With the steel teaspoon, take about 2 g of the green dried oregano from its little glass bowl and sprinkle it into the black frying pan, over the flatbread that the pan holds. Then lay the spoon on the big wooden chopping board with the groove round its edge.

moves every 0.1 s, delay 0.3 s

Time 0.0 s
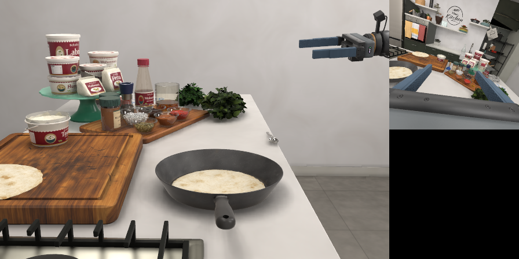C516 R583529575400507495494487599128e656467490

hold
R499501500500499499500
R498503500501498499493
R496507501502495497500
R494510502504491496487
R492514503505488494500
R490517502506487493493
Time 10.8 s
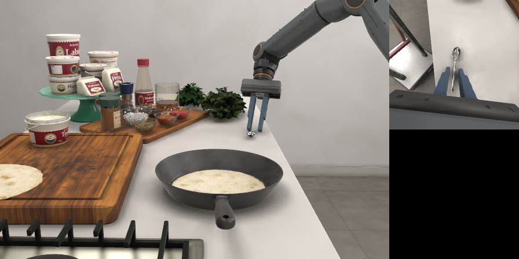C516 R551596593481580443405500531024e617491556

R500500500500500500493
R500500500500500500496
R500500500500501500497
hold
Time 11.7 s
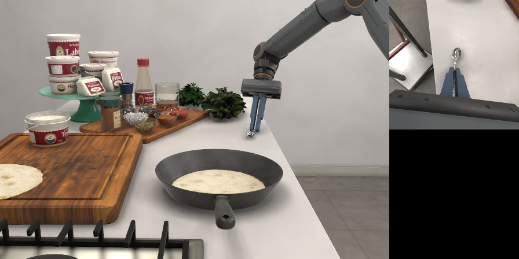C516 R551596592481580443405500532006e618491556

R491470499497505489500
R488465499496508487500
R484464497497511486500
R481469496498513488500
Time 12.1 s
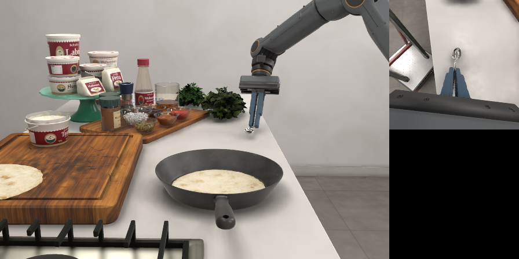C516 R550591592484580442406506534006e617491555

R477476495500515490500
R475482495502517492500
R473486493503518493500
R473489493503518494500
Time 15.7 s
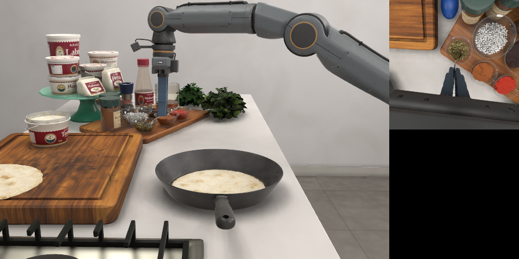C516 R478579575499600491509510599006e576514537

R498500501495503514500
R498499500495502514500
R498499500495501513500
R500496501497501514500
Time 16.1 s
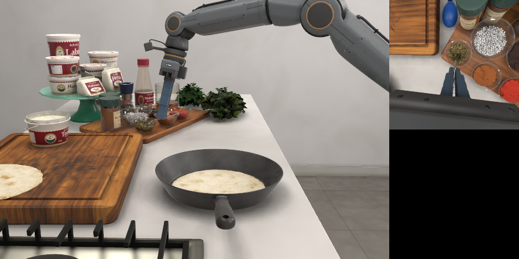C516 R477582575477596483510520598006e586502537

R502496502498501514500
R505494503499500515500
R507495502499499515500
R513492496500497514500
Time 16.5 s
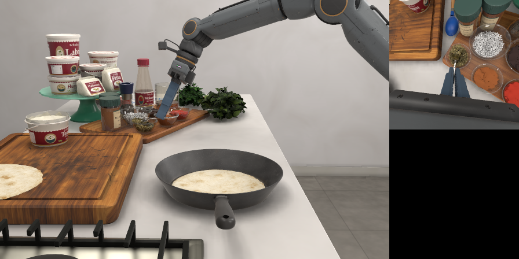C516 R476581575458588478508528596006e594495537

R519491486500494512500
R526492473500488507500
R531496463500484503500
R533498457499481500500
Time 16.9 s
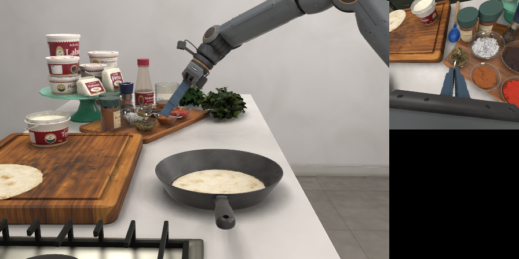C516 R479579575440576476500530595006e603488536

R534498455499480499500
R533499454500480499500
R533499453500480499500
R532499453499480499500
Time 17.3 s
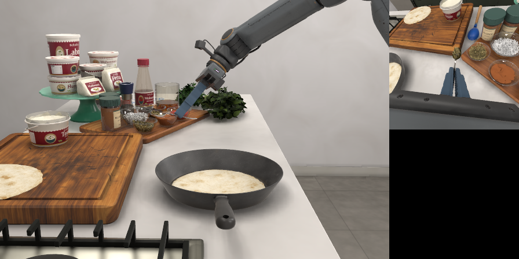C516 R490577563439572466481529594006e612481531

R531499454499480499500
R530499454500480499500
R530500454500480499500
R529501456500481498500
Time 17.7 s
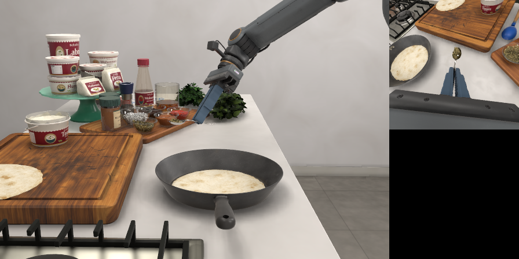C516 R506576541453572448453529583006e617477526

R528501460501483498500
R524502467501486498500
R519502474501488498500
R513502482501492498500
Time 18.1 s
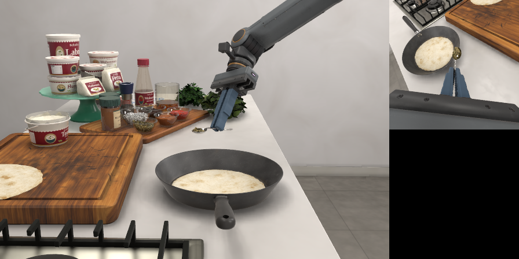C516 R519576522470572438432529567006e620474520

R508501490501495499500
R504501495
hold
hold
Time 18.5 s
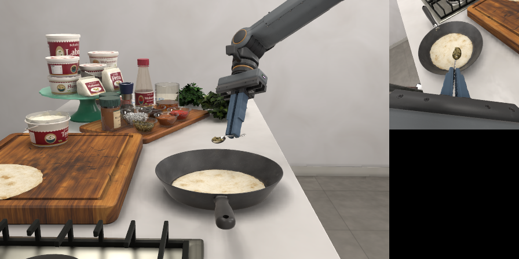C516 R527577510482574435422530556006e622473516

R500499501
hold
hold
R500500500
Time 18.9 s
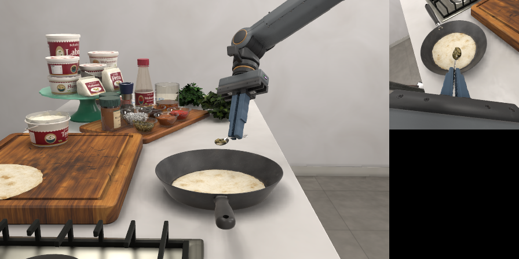C516 R528577509484574435421530554006e622473516

hold
R500499500502500499500
R500498500506499498500
R501497499510499497500
R501497499514499495500
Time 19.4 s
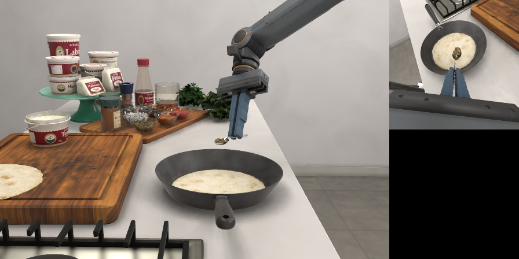C516 R528577509484574435421530554006e622473516

R501497499517499494500
R501497498518498493500
R501495497518498494500
R500497495518499493500
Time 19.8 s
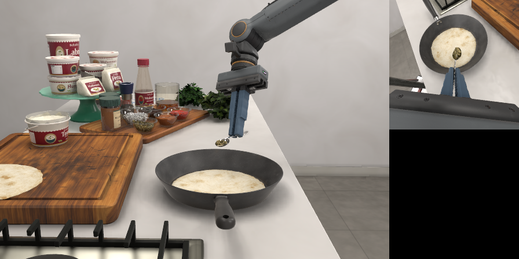C516 R528576509488583446422526557006e625472512

R500497494517499493500
R500498494516498493500
R501497493516498494500
R502497490514499494500
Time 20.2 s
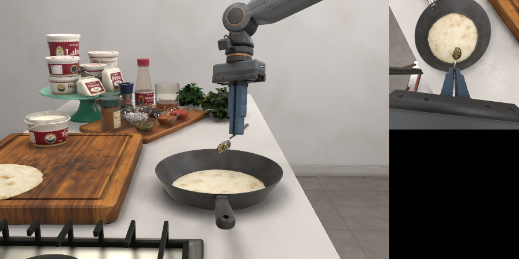C516 R529575508498595470423518561006e626471507

R502496487512499494500
R503496484511499494500
R505496481510499494500
R506496480510500493500
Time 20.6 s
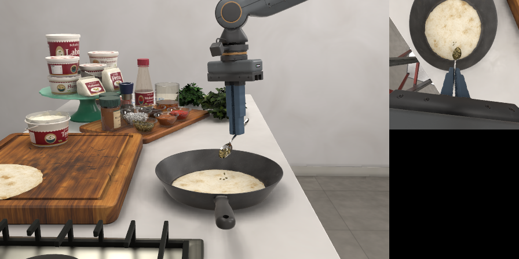C516 R529574505507599491423511563006e624471502

R505496479510500493500
R504496479510500493500
R505496479510499493500
R504497479510499492500
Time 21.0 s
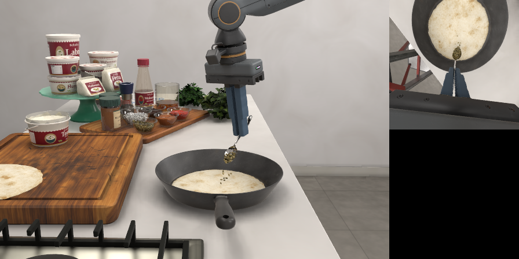C516 R530572498515599508423507563006e620473497

R503496479511500492500
R500496481512500492500
R499496485512500491500
R499498489510500492500
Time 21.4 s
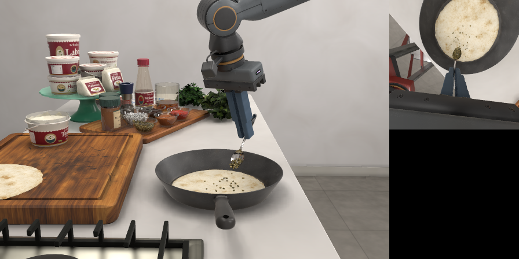C516 R533570488527593525423505564006e613476491

R499499493506500495500
R500498496503500498500
hold
hold
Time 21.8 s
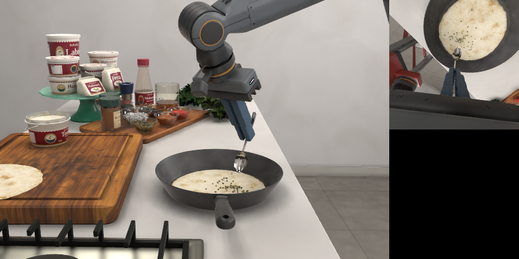C516 R532568481537584540424503565006e603482484

hold
hold
hold
R499499504499500501500
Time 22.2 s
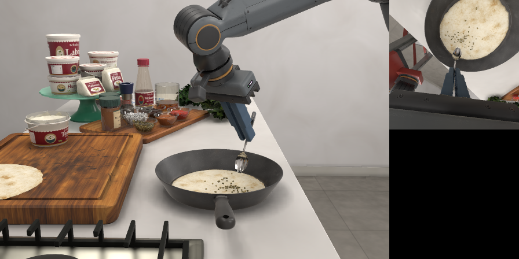C516 R532568480539582542424503565006e601483482

R498497508497501502500
R498493515494503505500
R496491521492504508500
R495488527489504510500
R493488531488505511500
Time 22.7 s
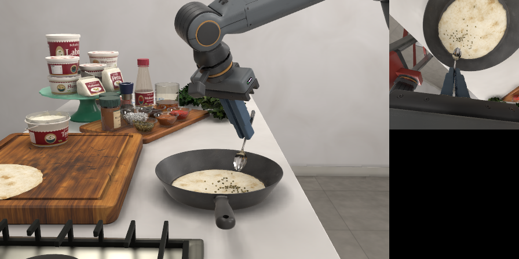C516 R532567483537584539424503565006e602482484

R490489538488508511500
R486492542489510511500
R483494546492512510500
R481495547494513508500
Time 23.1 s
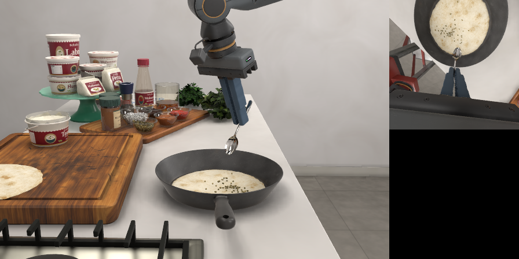C516 R530563493528593524428504569006e611476493

R479499547496514506500
R479501548497515505500
R478500547498515505500
R477501548498515505500
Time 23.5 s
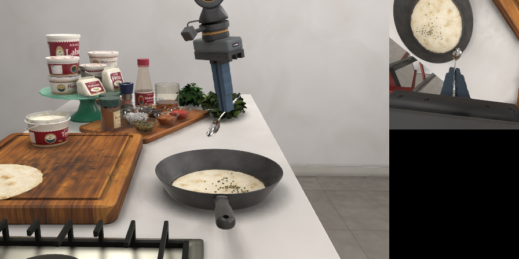C516 R522560514517598506443505582006e614475502

R477501547498516505500
R476501547498516505500
R476500546497515505500
R475501547497515505500
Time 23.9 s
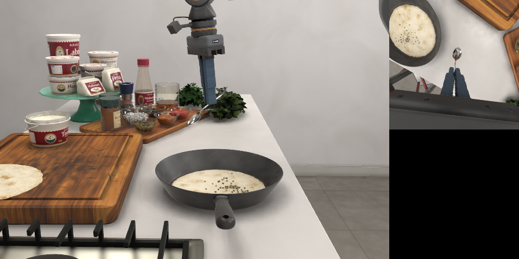C516 R512561535510599498463505593006e607479510

R475501547498516505500
R474501546498516505500
R474502543498515505500
R474506539498513504500
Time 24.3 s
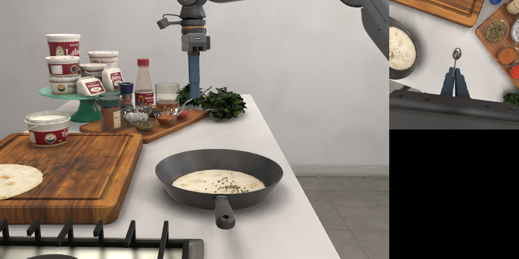C516 R501561555503600492485508599006e599486521

R475510530498510504500
R477515520499507503500
R483514509
R489511503
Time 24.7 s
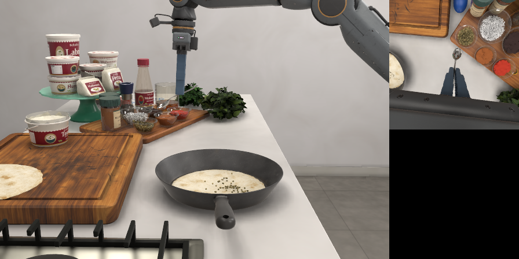C516 R490563572495599489505511599006e589497532

R496505501
R499502500
hold
hold
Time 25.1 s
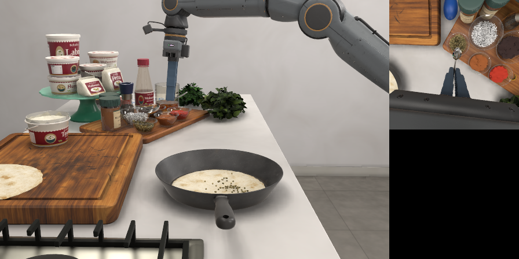C516 R484568576492599489509512599006e583505537

R499502501500500499500
R498505502501500497500
R496511502501499494500
R495514502502498493500
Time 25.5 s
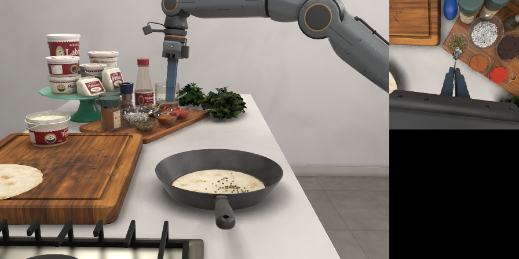C516 R484568576492599489509512599006e583505537

R493518503502498494500
R492517502501499497500
R492516502500500500500
R493511500499501504500
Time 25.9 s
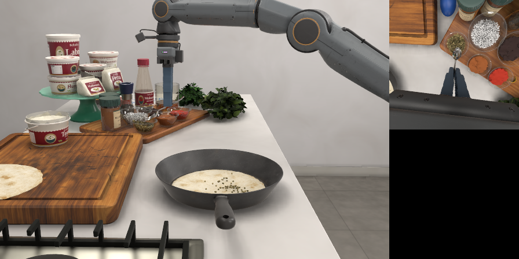C516 R482573577501600491508509599006e577513538

R495508500497502508500
R497507501496503512500
R498505501496503513500
R498504500496503514500
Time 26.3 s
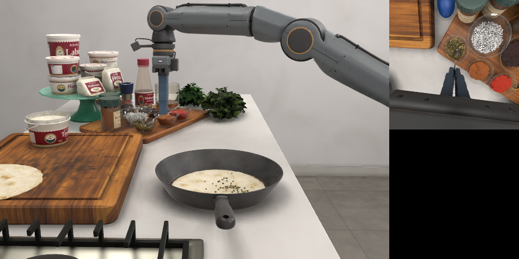C516 R478579577499600490509510599006e573519539

R497503500495503514500
R498500500495503514500
R498499500495502513500
R498498500495502513500
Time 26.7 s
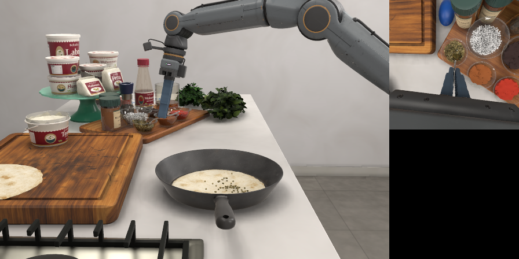C516 R477582578479597484510518598006e583506539

R499497500496501514500
R502496500498500514500
R504495497499500514500
R507495493499500515500
